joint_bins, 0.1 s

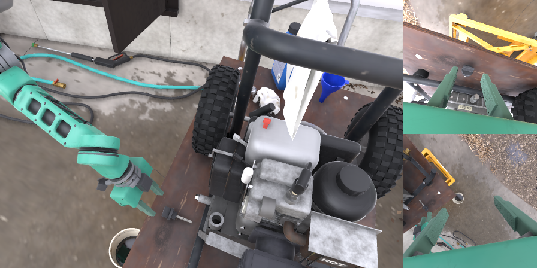R joints -23 1 92 24 110 159 133, 475 -35 921, 0 0 -100, 0 -100 0, 104. L joints 3 -59 52 100 147 80 1, 358 296 663, 42 19 -88, -41 91 0, 50. Torso joints 161. Base. Camera 625 112 1447, -34 46 -82, 76 65 5

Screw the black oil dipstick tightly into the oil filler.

128 128 128 128 128 128 128 255 128 128 128 128 128 128 128 122 128 128 128 128
